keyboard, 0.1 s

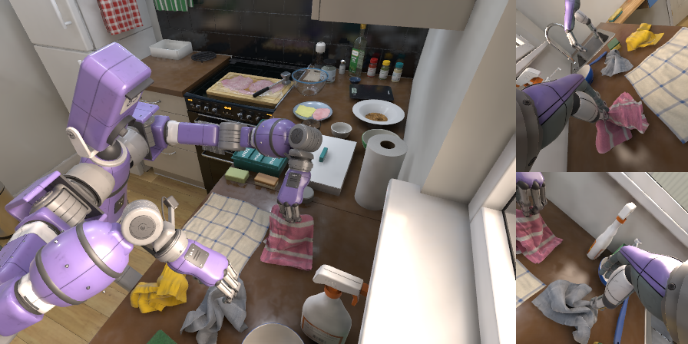R -118 591 313, 1 100 0, 96 -1 -29, 52, tips 15 13 125, 21 80 125, 4 80 126, -12 80 122. L 61 638 532, 8 99 -11, 45 6 89, 0, tips 15 -42 125, 22 -52 126, 3 -49 126, -13 -47 122. Base. Camera 754, -3 66 75, 100 5 0

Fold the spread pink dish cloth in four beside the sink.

L> d3 f5 w5 k1
